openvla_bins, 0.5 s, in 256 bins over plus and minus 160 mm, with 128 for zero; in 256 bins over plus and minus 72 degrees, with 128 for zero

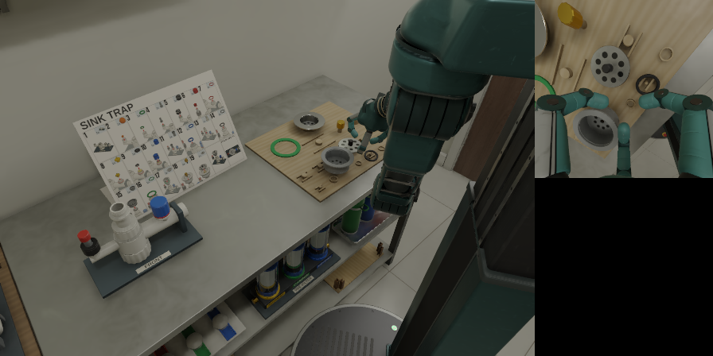R 294 -107 1156, -13 60 79, 63 67 -41, 47, tips 0 -32 136, 27 16 137, -27 16 136. Base. Camera 783, -2 -73 -68

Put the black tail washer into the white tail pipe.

154 142 149 129 133 133 81 128 128 128 128 128 128 128 128 128 128 128 128
